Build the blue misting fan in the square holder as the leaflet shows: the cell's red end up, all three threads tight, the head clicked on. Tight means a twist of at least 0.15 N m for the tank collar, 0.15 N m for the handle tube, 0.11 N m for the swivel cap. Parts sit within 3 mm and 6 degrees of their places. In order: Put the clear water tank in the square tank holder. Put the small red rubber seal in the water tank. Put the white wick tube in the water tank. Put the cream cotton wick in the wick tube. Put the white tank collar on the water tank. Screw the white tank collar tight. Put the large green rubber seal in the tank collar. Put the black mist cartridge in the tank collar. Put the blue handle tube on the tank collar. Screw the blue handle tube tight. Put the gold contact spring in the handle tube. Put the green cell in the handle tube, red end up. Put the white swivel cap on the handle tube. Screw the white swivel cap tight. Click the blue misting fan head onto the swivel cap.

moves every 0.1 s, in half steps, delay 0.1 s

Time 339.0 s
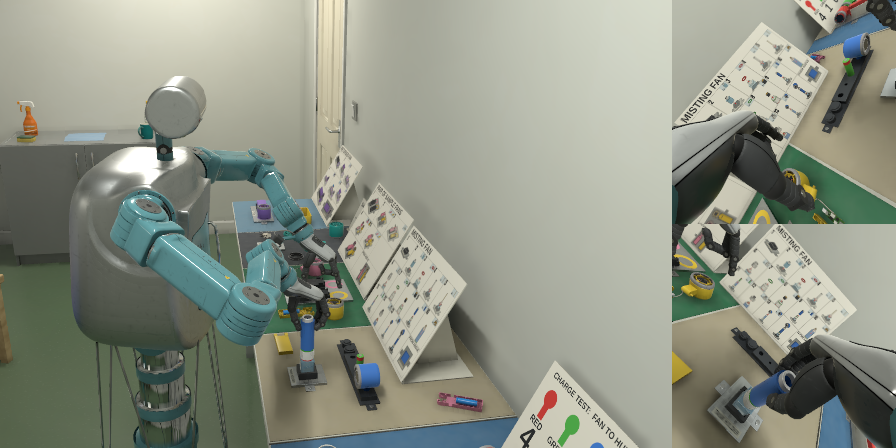C519 R491691610500600500595500531028t514524624i524567625m506568625e466642529 L497693680500600500402500522053t515498625i516404626m506457574e442627752

R500490500t501498500i499502500m500502500 L459502592500478500500t500489500i500512500
R500476500t501494500i499506500m500506500 L454510601500476500500t500486500i500511500
R500456500t500492500i500508500m500507500 L453516603500474500500i500511500
R502442499500498500500t500495500i500506500 L453518603500474500500t500490500i500512500
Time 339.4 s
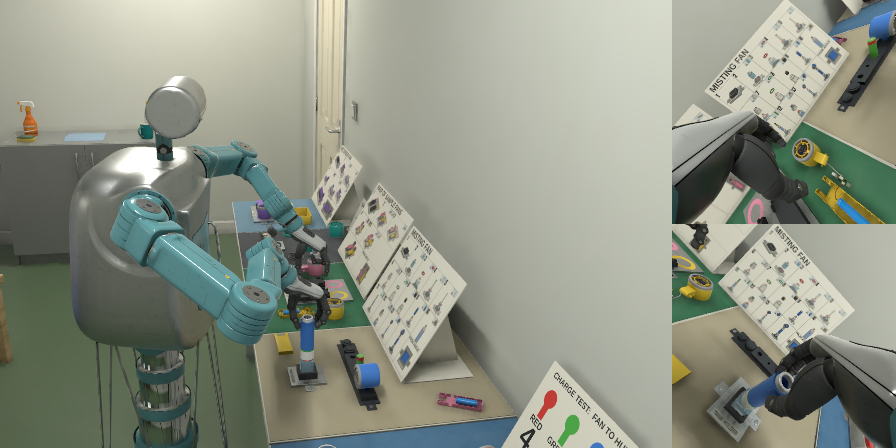C519 R491688610500600500595500530036t515521624i523572625m506572625e467640529 L489693700500600500400500505033t515485625i516418626m506457574e422622760

R508446489500492500500 L452518604501476502500t500502500i500502500
R519464474500486500500 L452520604501476502500t500497499i500504499m500500499
R533490452498480501500 L451518602500474500500t500500499i499503500m501500500
R547512436498476501500e456470430 L450516601500474500500t500496500i500505500m500500501e426466497
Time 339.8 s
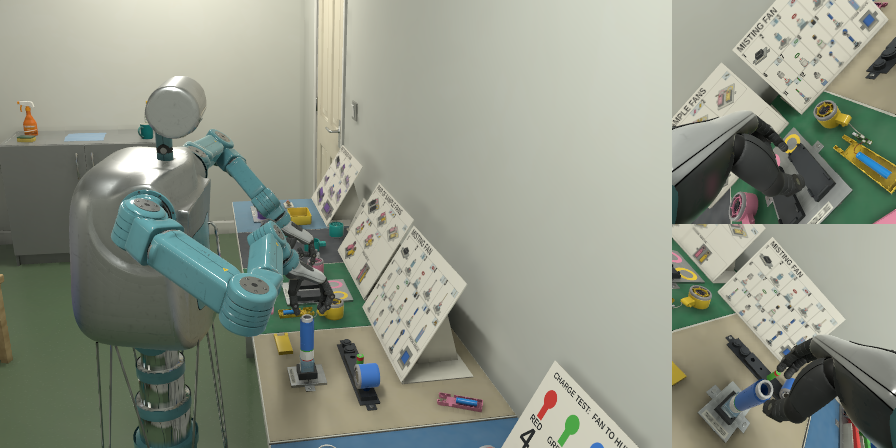C519 R494678607501600500593499537044t515517624i524576625m506576625e465634522 L479697722500600500401500487025t515481624i516425625m506457574e405614762

R556528425500474500500 L450514601500474500500t500497500i500504500m500500501e430472493
R557532423501472502500 L449514603500474500500t500500501i500501500
R556534421501470502500 L446514602501474502500t500496499i500505499m500500499
R555536424500470500500 L445510601501476502500t500499500i500501500m500499500
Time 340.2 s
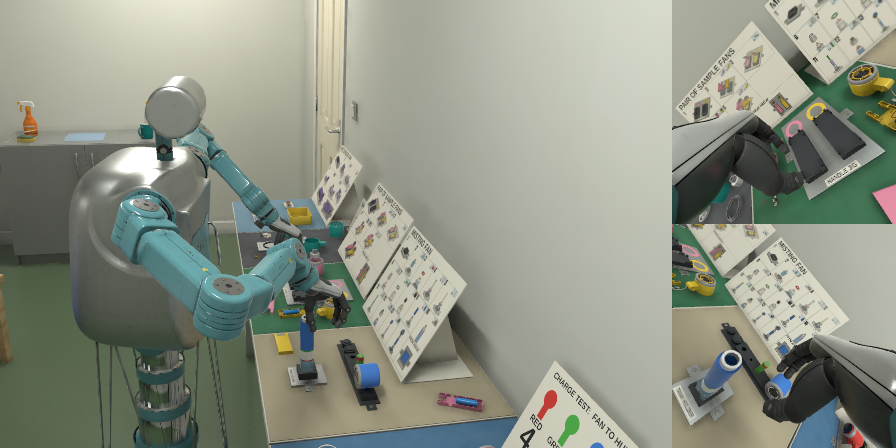C519 R505684591499600500584501554044t515517624i523576625m506576625e455630510 L468700743500600500405500469021t515479624i515429625m506457574e391607760

R548542433501474497500 L445508601500476500500t500497500i500502500m500500499
R538544449501478497500 L444508601502474499500t500495499i500505499m500500498
R522538467500484500500 L443508600502474499500t500499500i500501500m500500501
R509528487498490501500 L442506598500474500500i500499500m500500501
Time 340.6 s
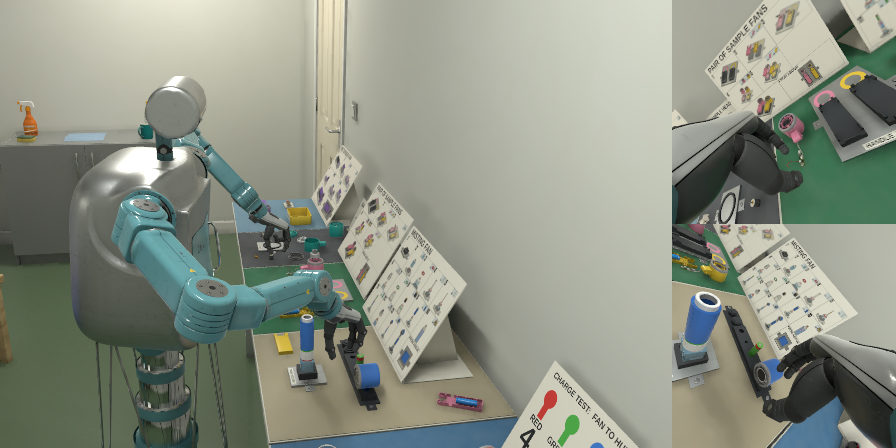C519 R514693578500600500573500568044t515517624i523576625m506576625e452630507 L456702765500600500412500452015t515474624i515433625m506457573e382603758

R503516496 L442506598500474500500
R500506500500498500500 L440510599500474500500
L442518598500476500500t500501500
L444528592501476502500
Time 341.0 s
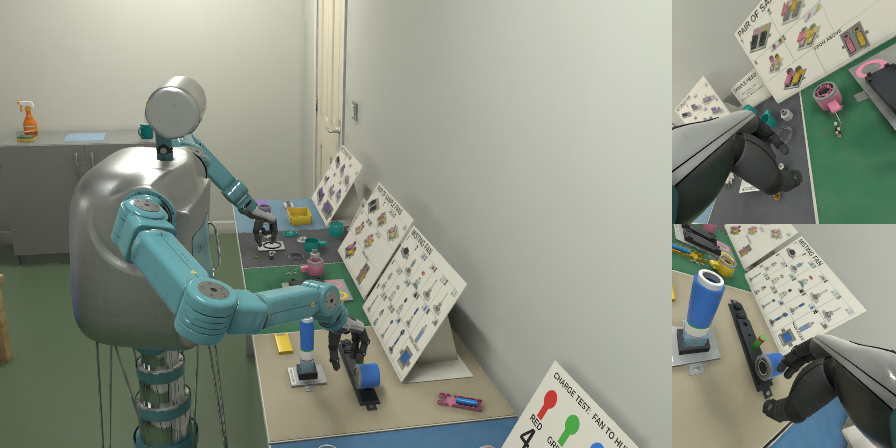C519 R515695577500600500571500571044t515517624i523576625m506576625e452630507 L444704785500600500423500436017t515475624i516431625m506457574e379602756

L454542581501476502500
L462550564502478499500
L477546540502484499500
L490534516501490502500
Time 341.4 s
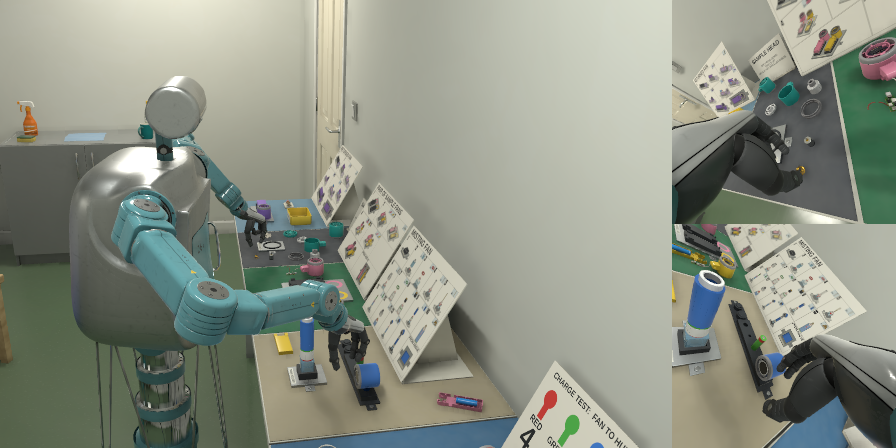C519 R515695577500600500571500571044t515517624i523576625m506576625e452630507 L435713801500600500434500425017t515476624i516431625m506457574e380610758

L499520503
L500508500
hold
hold
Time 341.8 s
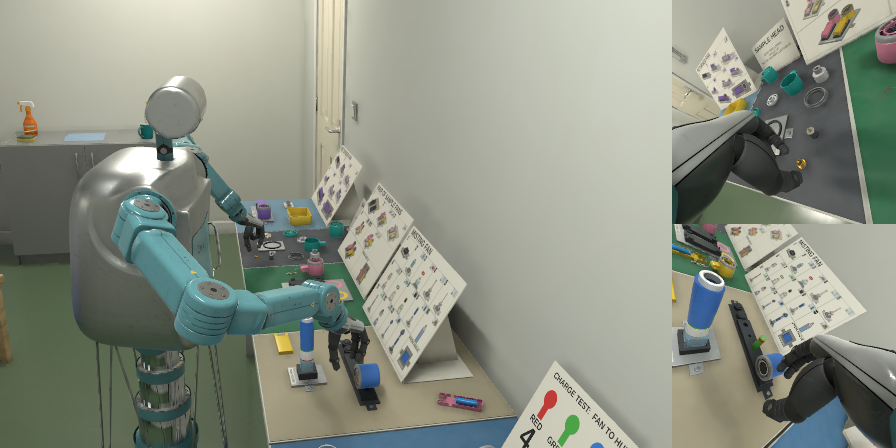C519 R515695577500600500571500571044t515517624i523576625m506576625e452630507 L434717802499600500436499423017t515476624i516431625m506457574e381612758

hold
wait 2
L504506503501500497500
L505514506
L508526507
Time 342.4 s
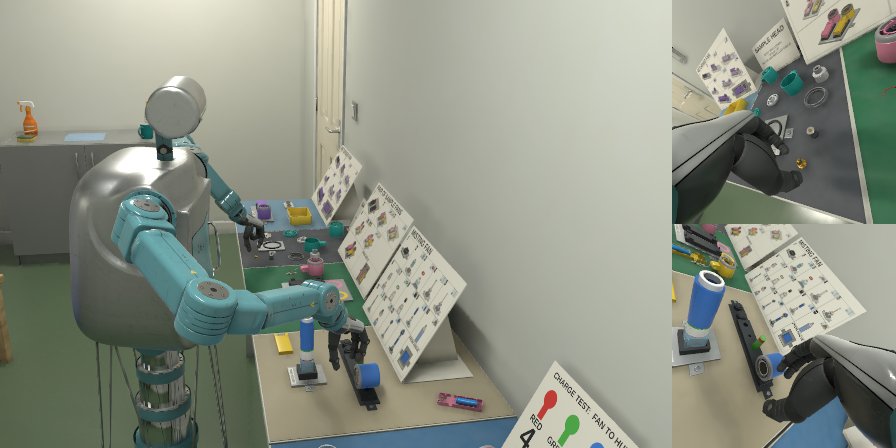C519 R515695577500600500571500571044t515517624i523576625m506576625e452630507 L435718802500600500436500423017t515476624i516431625m506457574e381614758

L508534507500498500500
L507532506
L502522504e512514501
L500510500e511506504
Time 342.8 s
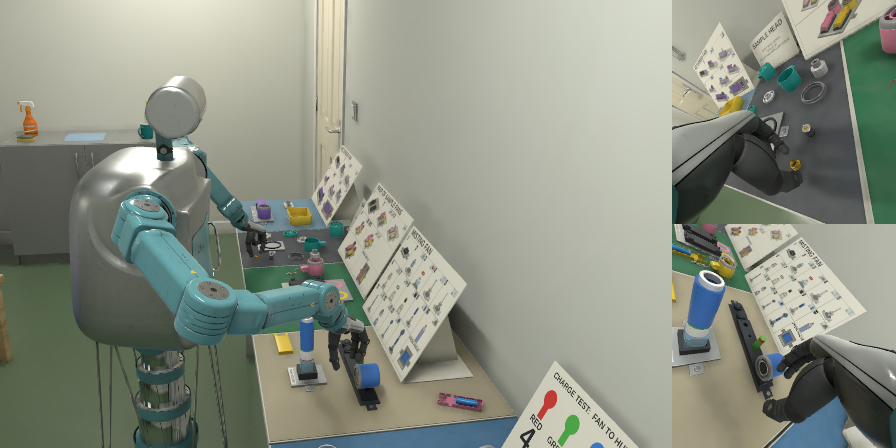C519 R515695578500600500571500571044t515517624i523576625m506576625e452630507 L436724804500600500437500422017t515476624i516431625m506457574e384620759

Le505500502
hold
hold
hold
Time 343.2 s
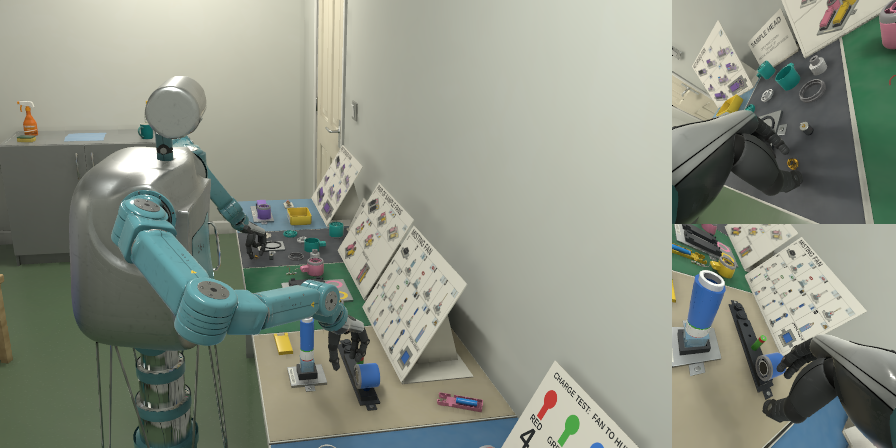C519 R515695577500600500571500571044t515517624i523576625m506576625e452630507 L436725804500600500437500422017t515476624i516431625m506457574e385620759

Lt500496500i500504500
hold
Lt500496500
Lt500496500i500504500
Li500504500
Lt500497500i500504500
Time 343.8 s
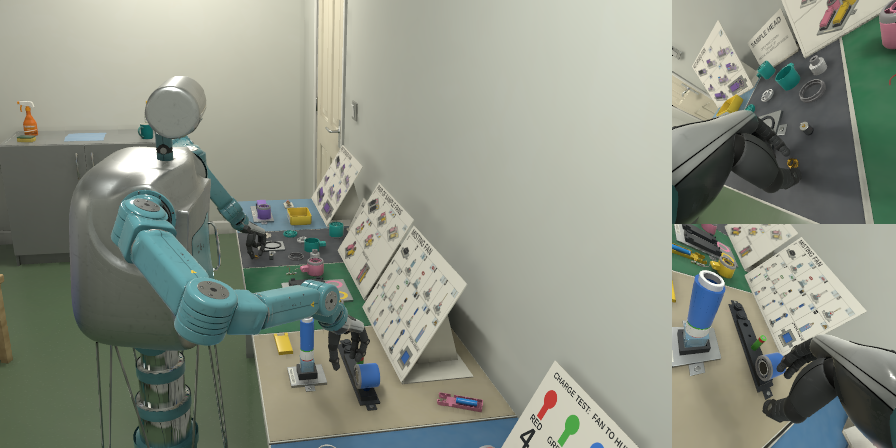C519 R515695577500600500571500571044t515517624i523576625m506576625e452630507 L436725804500600500437500422010t515471624i516435625m506457574e385620759

Lt500497500i500504500
Lt500497500i500504500
Lt500497500i500504500
Lt499497500i500504500
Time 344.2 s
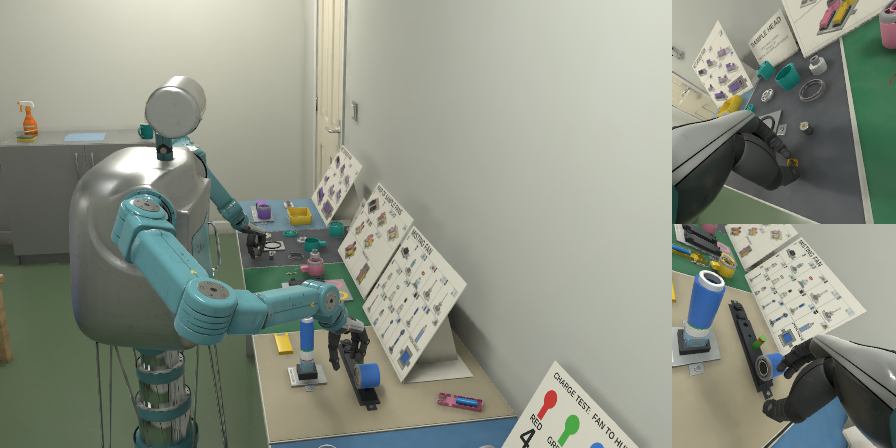C519 R515695577500600500571500571044t515517624i523576625m506576625e452630507 L436725804500600500437500422004t516468624i516440625m506457574e385620759

Lt499496500
Lt500498500i500501500
Li501503499m500500499
Lm500500497
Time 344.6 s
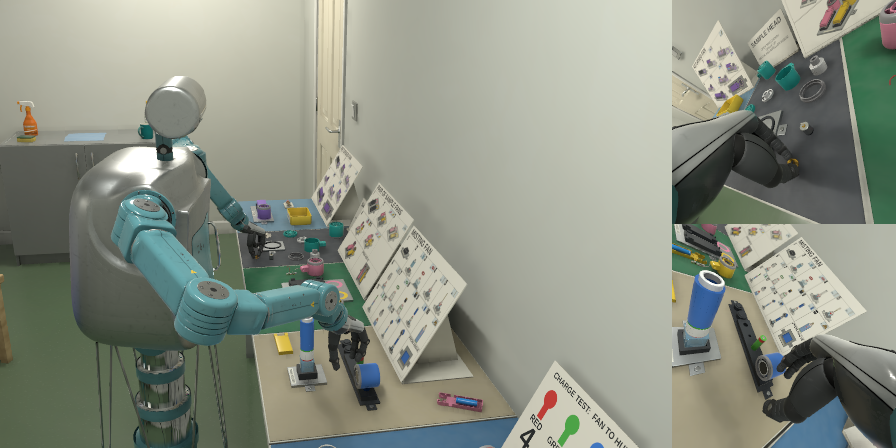C519 R515695577500600500571500571044t515517624i523576625m506576625e452630507 L436724804500600500437500422002t515466625i516442626m506457574e385620759

Lt501497499i501505499
Li500504499m500500497
Lm500500498
Lm500500498
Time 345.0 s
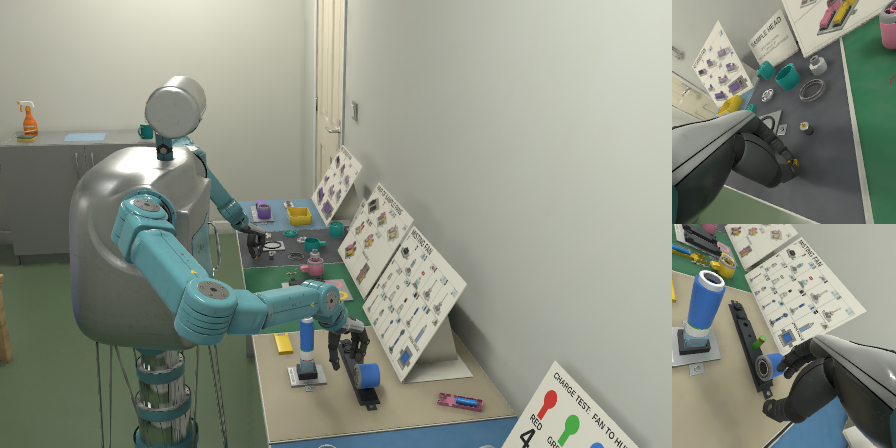C519 R515695577500600500571500571044t515517624i523576625m506576625e452630507 L436724804500600500437500422001t515466624i516443626m506456571e385620759

hold
hold
hold
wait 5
L499488498500502500500
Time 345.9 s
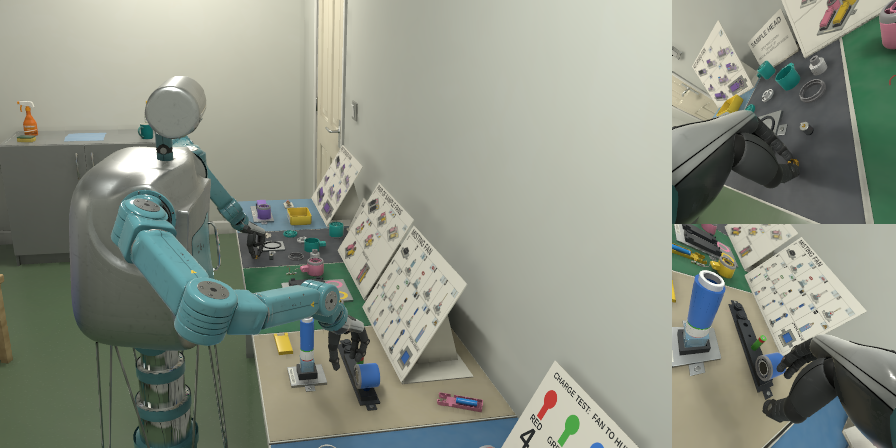C519 R515695577500600500571500571044t515517624i523576625m506576625e452630507 L436725804500600500437500422002t515466624i516443625m506456570e385620759

L501472497500504500500
L503446492500508500500t500497499
L510426484500512500500
L521414466500516500500t499501501i500498501m500500505
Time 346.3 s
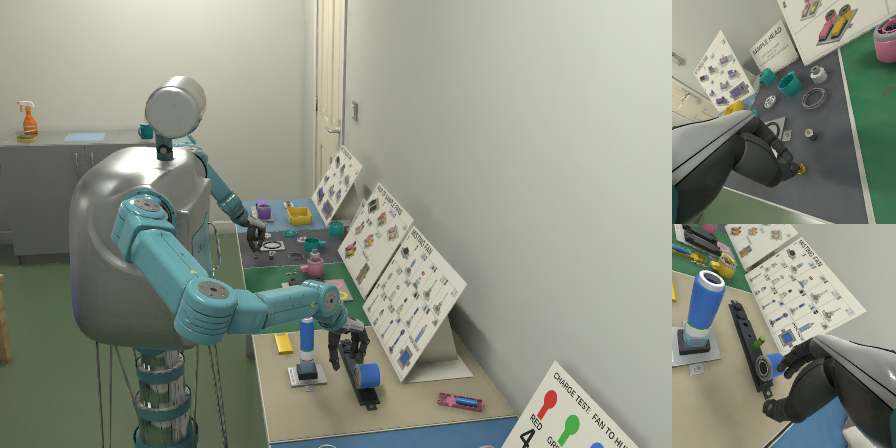C519 R515695578500600500571500571044t515517624i523576625m506576625e452630507 L436714802500600500433500426000t516463623i516446625m506456569e383610758

L525430460499514498500t500501500i500499500
L517464475t499500500i500501500m500500502
Lt500499500i500499500m500500501
Lt500498500i500501500m500500499
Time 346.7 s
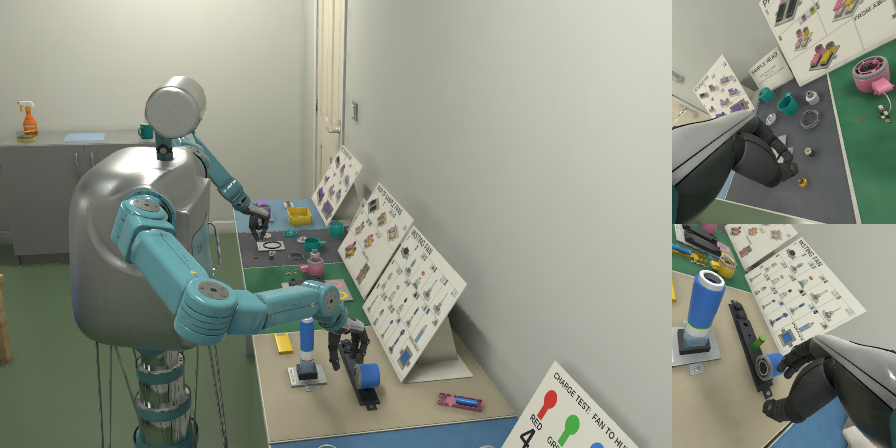C519 R515695577500600500571500571044t515517624i523576625m506576625e452630507 L440705797501600500428501430000t515463624i516446625m506457573e382602757

L500500500m500500499
L498496501500498500500t500501500i500499500
L497494504500494500500t500507501i499492501m499500500
L491508509500488500500t500513501i499486501m500500502
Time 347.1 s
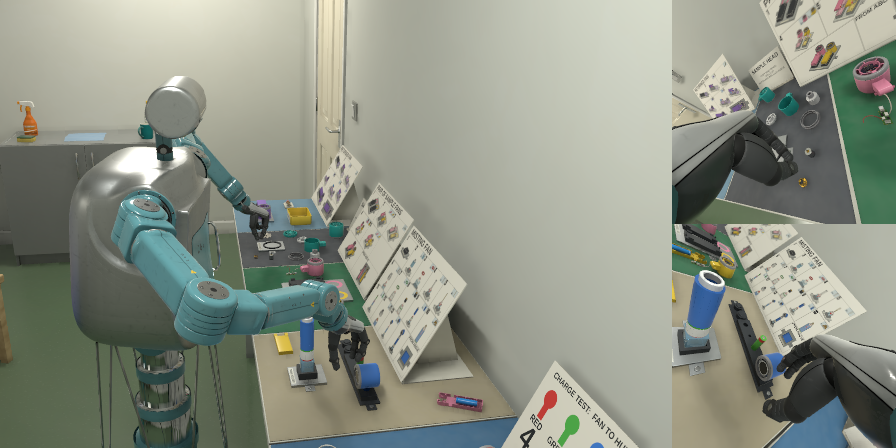C519 R515695577500600500571500571044t515517624i523576625m506576625e452630507 L440704797501600500430501429000t515464624i516444625m506457572e382601757

L486526513500480500500t500512500i499486500
L482544517501474502500
L481552520501470502500t500504500
L485546516500474500500
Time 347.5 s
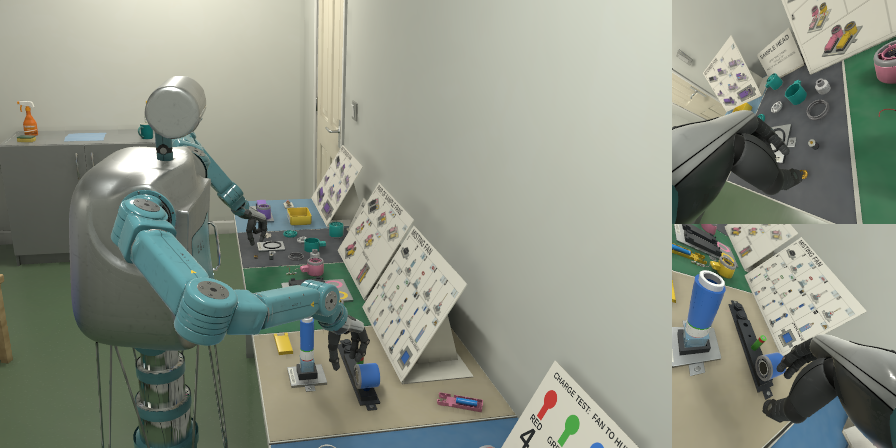C519 R515695577500600500571500571044t515517624i523576625m506576625e452630507 L436712800500600500443500418017t515475624i515431625m506457574e382608758

L493532508500482500500
L496516502500490500500
L500506500
L500502500
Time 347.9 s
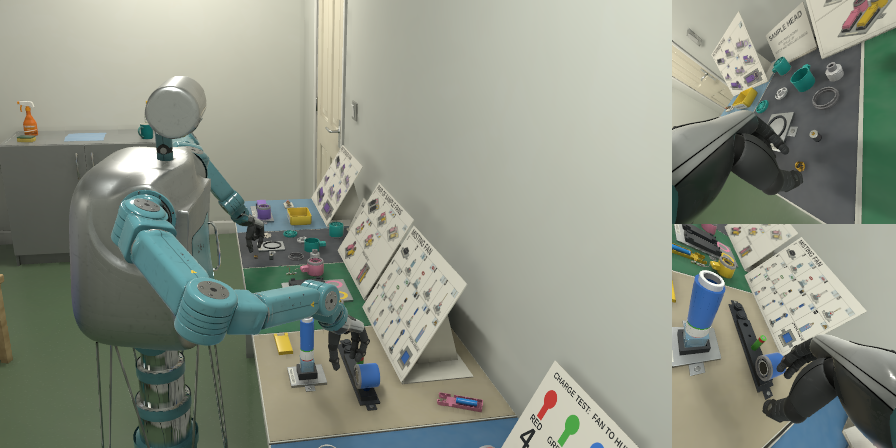C519 R515695577500600500571500571044t515517624i523576625m506576625e452630507 L435717801501600500451500413018t515476625i515430625m506457574e384611759

hold
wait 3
L499506503
L499514507499500503500
L500528509
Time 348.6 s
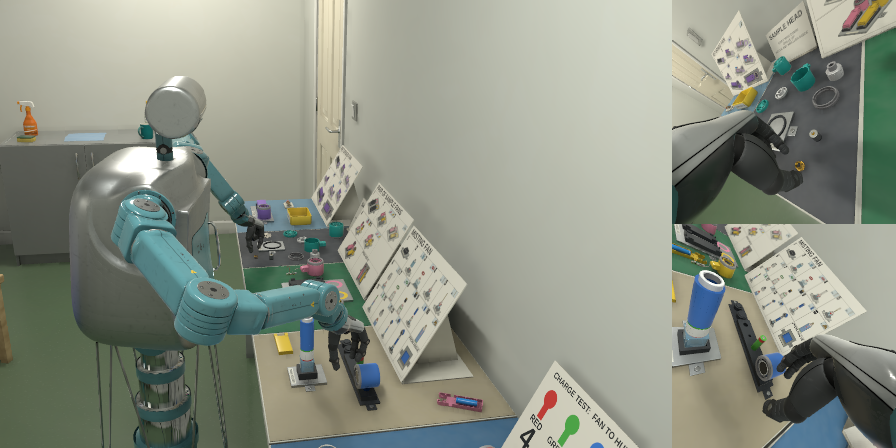C519 R515695577500600500571500571044t515517624i523576625m506576625e452630507 L435718802500600500451500413018t515476625i515430625m506457574e385612759

L502536508
L501532506
L499520503
L500510500e512506501
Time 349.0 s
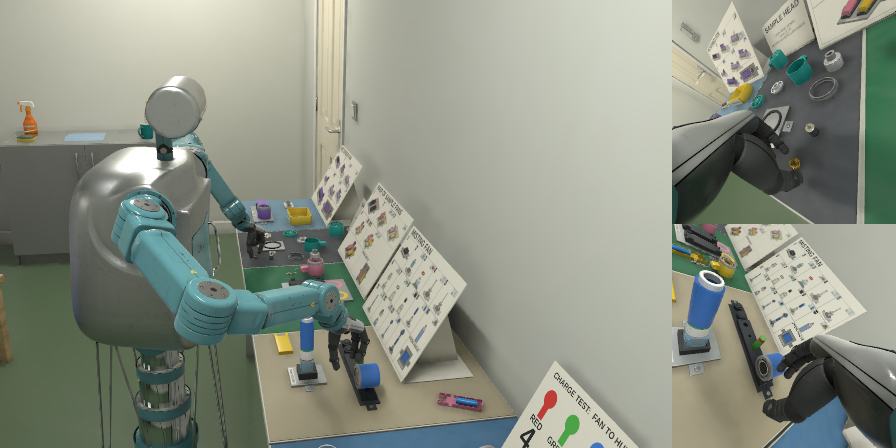C519 R515695578500600500571500571044t515517624i523576625m506576625e452630507 L435724803499600500451499413018t515476625i515430625m506457574e389617760

Le508500503
hold
hold
L502500499t500493500i500503501
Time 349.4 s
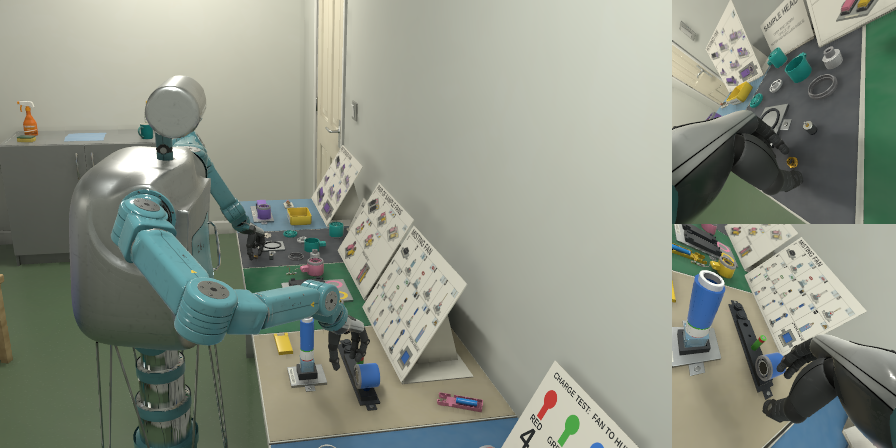C519 R515695577500600500571500571044t515517624i523576625m506576625e452630507 L435725803499600500451499413018t515476625i515430625m506457574e390617760

hold
Li500504500
Lt500495500i500507500
Lt500495500i500508500
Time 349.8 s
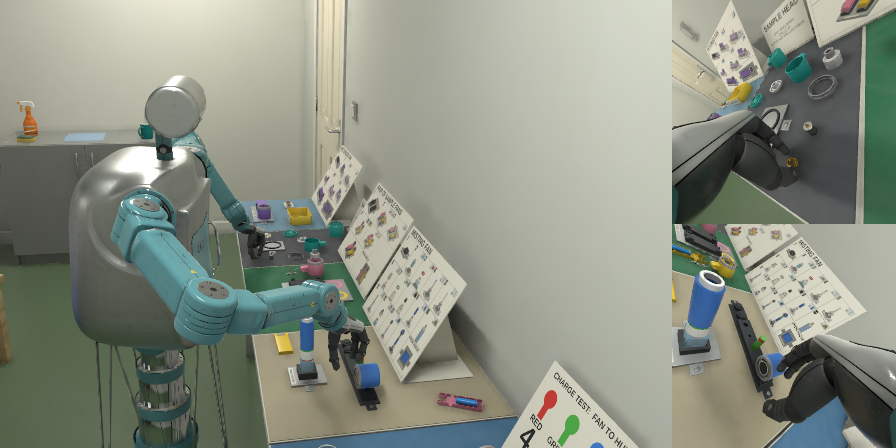C519 R515695577500600500571500571044t515517624i523576625m506576625e452630507 L435725803499600500451500413010t515469625i515433626m506457574e390616760

hold
Lt500495500i501509499
Lt500497499i501508498m500500499
Lt500497499i501507498m500500498
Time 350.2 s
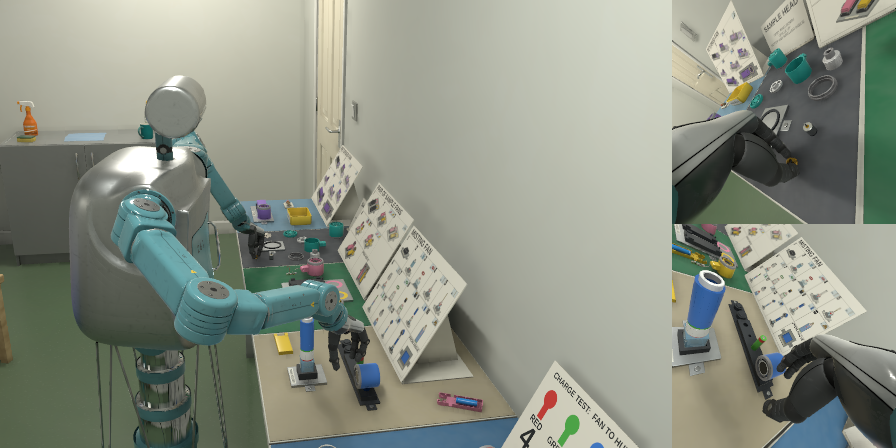C519 R515695577500600500571500571044t515517624i523576625m506576625e452630507 L435725803500600500451500413002t516465625i515440626m506457574e390616760

Lt500497499i501506499m500500497
Lt500496499i501504499m500500497
Lm500500497
hold
hold
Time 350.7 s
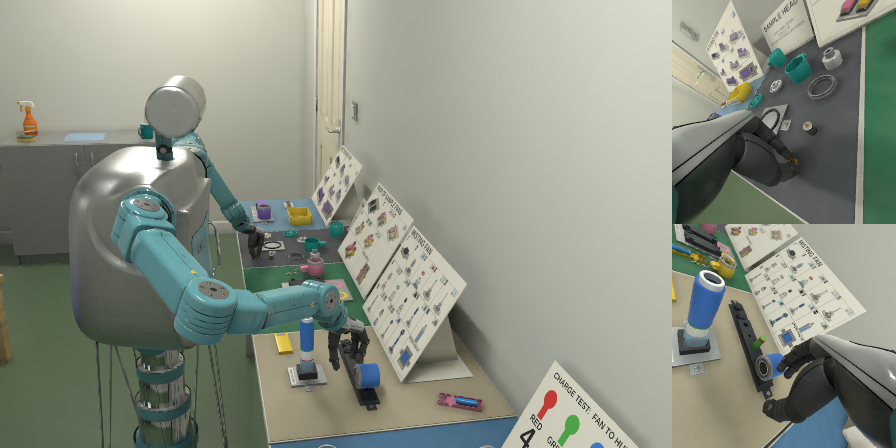C519 R515695577500600500571500571044t515517624i523576625m506576625e452630507 L435725803499600500451499413001t515465624i516441626m507456570e390616760

L500500500e505496502
Re499498498 L500496500e508492503
L500492500e504490500
L502490499e504488500
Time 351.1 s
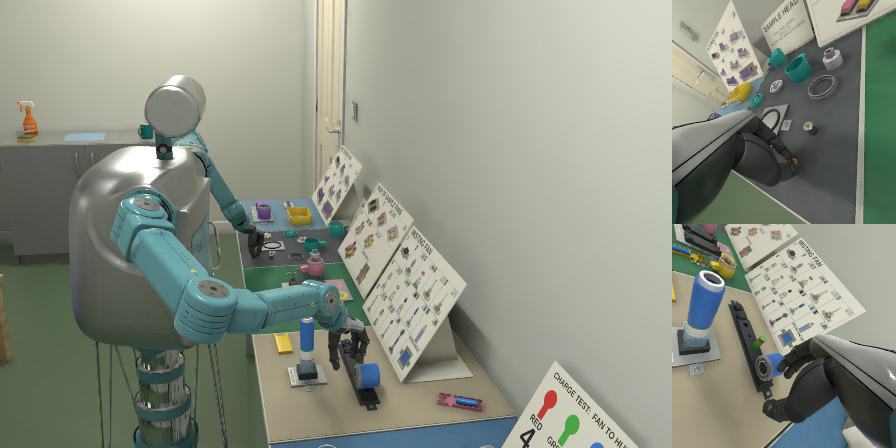C519 R515695577500600500571500571044t515517624i523576625m506576625e452630507 L435724803499600500451499413000t515464624i516442625m507456570e391615761

L500488500e500488500
L500490500i500502500e497490499
L501494502e493500499
Li500501500e497500499
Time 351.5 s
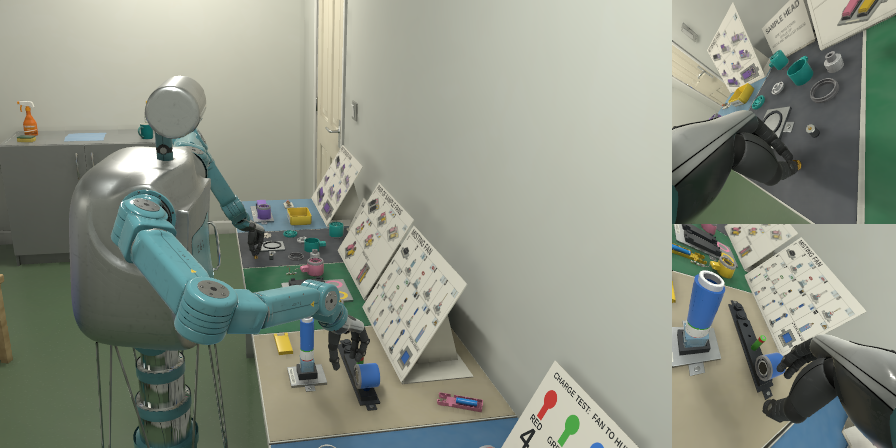C519 R515695577500600500571500571044t515517624i523576625m506576625e452630507 L435722803499600500451499413000t516461624i516445625m507456570e390613761

Lt500501500i499500500m500500504
Lt500499500i500501499m500500503
Lt500502501i500499501m500500504
Li500499500
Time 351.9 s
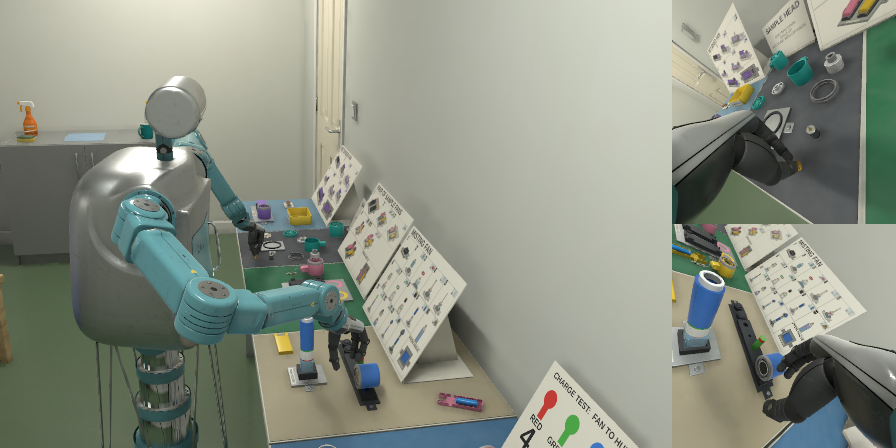C519 R515695577500600500571500571044t515517624i523576625m506576625e452630507 L435722803499600500451499413000t515462624i516444625m507457574e390613761

Lt500505501i500495501
Lt500510500i499490500
Lt500512500i499487500
hold
hold
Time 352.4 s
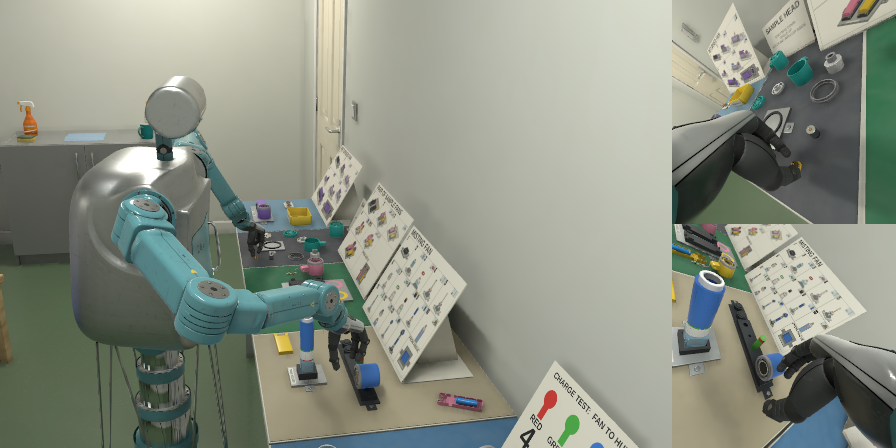C519 R515695577500600500571500571044t515517624i523576625m506576625e452630507 L435722803499600500451499413013t515473624i516433625m507456574e390613761

hold
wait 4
L500502500
L498506501
L498508501
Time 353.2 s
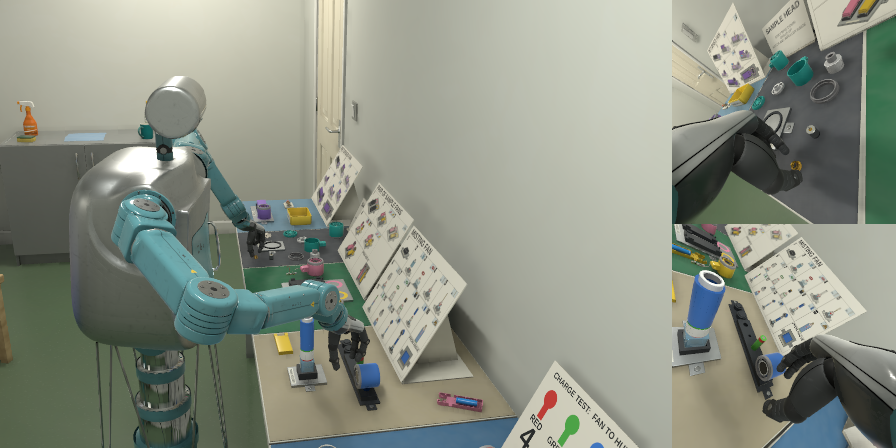C519 R515695577500600500571500571044t515517624i523576625m506576625e452630507 L435722803499600500451499413016t515475624i515431625m507456574e390614761

L498510501
L498508501502500499500e507504501
L498506501e505504502
Le504500500
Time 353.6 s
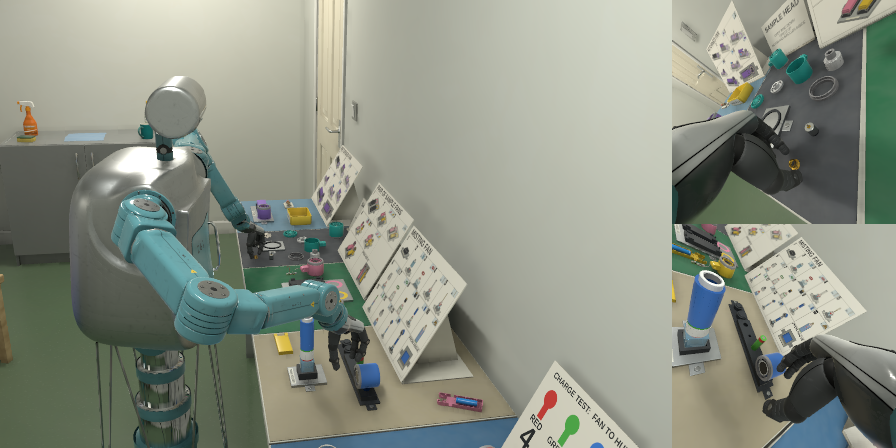C519 R515695577500600500571500571044t515517624i523576625m506576625e452630507 L435724803500600500451500413016t515475624i515431625m507456574e392615761

hold
hold
L502500499
hold
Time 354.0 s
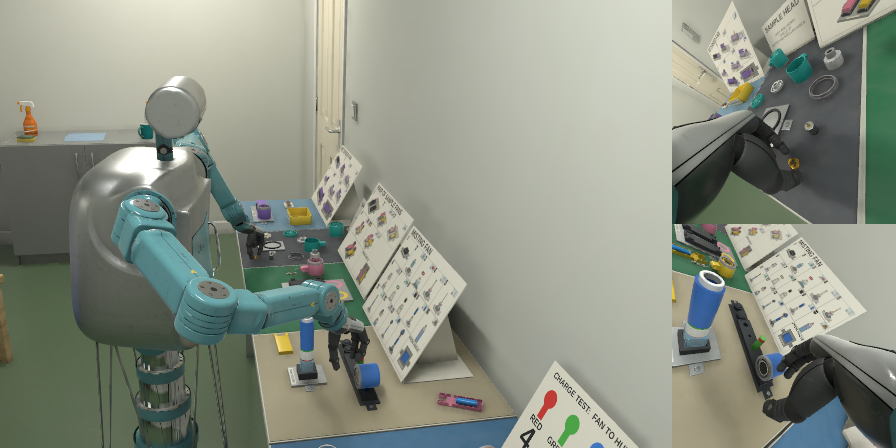C519 R515695577500600500571500571044t515517624i523576625m506576625e452630507 L435724803500600500451500413016t515475624i515431625m507456574e392615761

hold
L500502500
hold
L500502500
L500502500
L500502500
